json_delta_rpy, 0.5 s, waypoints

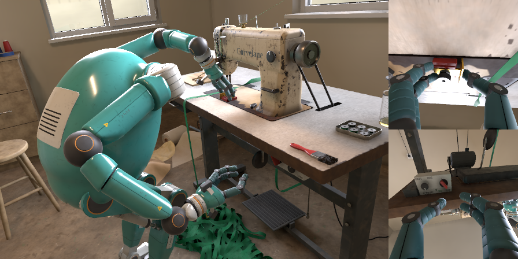R 93 -488 669, 97 -19 14, 19 98 0, 26, tips 0 -22 145, 12 21 147, -12 21 147. L 434 -196 785, 40 -19 -90, 39 92 -3, 46, tips 0 23 143, 12 -43 147, -12 -38 147. Base. Camera -508 -930 1150, 65 65 -40, 67 -73 -11

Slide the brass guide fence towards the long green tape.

{"right": {"position": {"x": 0.6, "y": 0.7, "z": 0.5}, "rotation": {"roll": -0.1, "pitch": 0.0, "yaw": 0.0}, "grip": 0.21, "thumb": {"thumb_x": 0.0, "thumb_y": 0.0, "thumb_z": 0.5}, "index": {"index_x": 0.0, "index_y": 0.4, "index_z": 0.1}, "middle": {"middle_x": 0.0, "middle_y": 0.3, "middle_z": 0.1}}, "left": {"position": {"x": 28.0, "y": 43.2, "z": -1.9}, "rotation": {"roll": 1.2, "pitch": -0.7, "yaw": 2.5}, "grip": 0.25, "thumb": {"thumb_x": 0.0, "thumb_y": -11.3, "thumb_z": -4.1}, "index": {"index_x": 0.0, "index_y": 27.9, "index_z": -4.8}, "middle": {"middle_x": 0.0, "middle_y": 22.6, "middle_z": -4.9}}, "base": {"forward": 0.2, "left": 0.1, "turn_left": 0.0}}
